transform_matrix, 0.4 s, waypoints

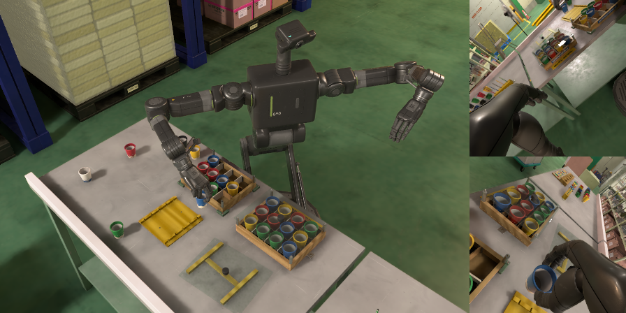R 421 -422 1000, 0 0 -100, 77 64 0, 41, tips 15 18 124, 24 74 125, 6 74 125, -10 42 60, -21 40 55. L 352 398 1118, 0 1 -100, -50 87 0, 96, tips 15 12 123, 21 -106 124, 4 -106 125, -13 -107 122, -28 -104 102. Base. Camera 1637 -460 2265, -74 11 -66, 17 98 -4
right matrix: -0.642 0.767 0.004 0.421 0.767 0.642 -0.005 -0.422 -0.006 0.000 -1.000 1.000; gripper: 0.041; thumb: 0.015 0.018 0.124; index: 0.024 0.074 0.125; middle: 0.006 0.074 0.125; ring: -0.010 0.042 0.060; little: -0.021 0.040 0.055
left matrix: -0.867 -0.498 0.001 0.352 -0.498 0.867 0.006 0.398 -0.004 0.004 -1.000 1.118; gripper: 0.096; thumb: 0.015 0.012 0.123; index: 0.021 -0.106 0.124; middle: 0.004 -0.106 0.125; ring: -0.013 -0.107 0.122; little: -0.028 -0.104 0.102
base: 0.000 0.000 0.000

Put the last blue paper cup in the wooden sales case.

right matrix: -0.920 0.391 -0.003 0.356 0.391 0.920 -0.001 -0.343 0.002 -0.002 -1.000 0.982; gripper: 0.026; thumb: 0.014 0.023 0.124; index: 0.023 0.072 0.125; middle: 0.006 0.072 0.125; ring: -0.010 0.042 0.059
left matrix: -0.867 -0.498 0.000 0.352 -0.498 0.867 0.005 0.398 -0.003 0.005 -1.000 1.118
